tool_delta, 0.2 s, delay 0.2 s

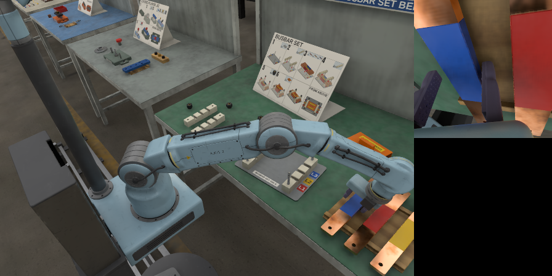R 386 799 564, -16 97 20, 60 26 -76, 52. Camera 824, -8 63 77, 99 12 0

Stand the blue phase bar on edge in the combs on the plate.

R501499504500500500460
